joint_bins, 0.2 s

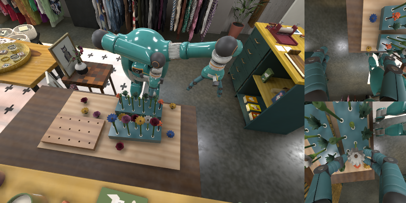R joints 143 20 -90 75 -56 87 85, 398 136 201, 0 -6 -100, -100 5 0, 35, tips 0 -26 145, 12 26 146, -12 26 146. L joints 136 94 -84 91 -66 115 -60, 426 395 324, 0 0 -100, 0 -100 0, 126, tips 0 75 145, 12 -74 147, -12 -74 147. Torso joints 432. Base. Camera 934 208 823, -61 -8 -79, -19 98 5

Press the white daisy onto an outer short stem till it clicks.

121 136 127 143 124 115 132 40 128 127 128 128 130 129 128 129 129 128 128 128 128 128 128 128 255 128 128 128 128 128 128 128 128 128 128 128 128 128
